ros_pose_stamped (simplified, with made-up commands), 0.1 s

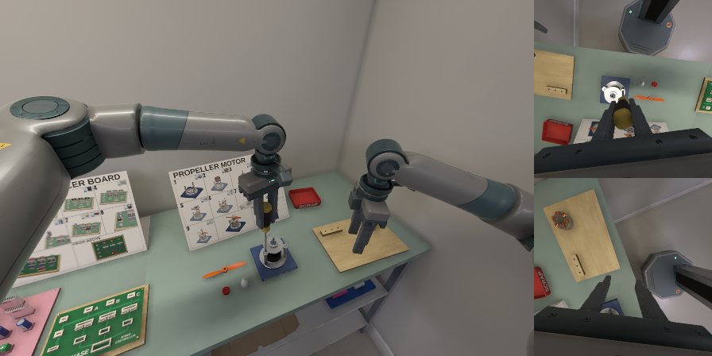R 468 -343 188, 0 0 -100, -94 35 0, 56. L 550 -101 232, 0 1 -100, -41 91 1, 29. Base. Camera 142 -21 667, 80 -17 -57, -20 -98 0
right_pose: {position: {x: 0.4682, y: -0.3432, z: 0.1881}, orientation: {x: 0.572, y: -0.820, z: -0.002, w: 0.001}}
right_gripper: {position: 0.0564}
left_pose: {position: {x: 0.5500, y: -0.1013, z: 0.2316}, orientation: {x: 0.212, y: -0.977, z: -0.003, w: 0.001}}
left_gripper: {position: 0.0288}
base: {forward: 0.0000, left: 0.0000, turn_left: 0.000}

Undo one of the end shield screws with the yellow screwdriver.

right_pose: {position: {x: 0.4684, y: -0.3431, z: 0.1881}, orientation: {x: 0.572, y: -0.820, z: -0.002, w: 0.001}}
left_pose: {position: {x: 0.5509, y: -0.1017, z: 0.2296}, orientation: {x: 0.457, y: -0.889, z: -0.002, w: 0.003}}
left_gripper: {position: 0.0187}
base: {forward: 0.0000, left: -0.0001, turn_left: 0.000}
